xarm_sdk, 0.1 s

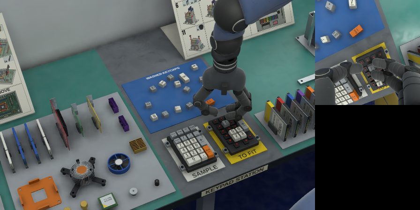R 667 -1 901, -1 -1 -100, -38 -92 1, 19, tips 0 -22 159, 15 20 160, -15 19 160. Camera -237 439 1964, 67 -19 -72, -31 -95 -3
arm.set_servo_cartesian([667.0, -1.2, 901.3, 179.4, 0.3, -22.5])
arm.set_gripper_position(104)
arm.move_thumb(0.0, -21.6, 158.8)
arm.move_index(15.2, 19.7, 160.3)
arm.move_middle(-15.2, 19.4, 159.7)

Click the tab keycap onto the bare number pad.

arm.set_servo_cartesian([717.8, 34.6, 898.1, 179.9, -0.3, -38.6])
arm.set_gripper_position(107)
arm.move_thumb(0.0, -21.7, 159.6)
arm.move_index(15.2, 19.3, 160.3)
arm.move_middle(-15.2, 18.8, 159.5)
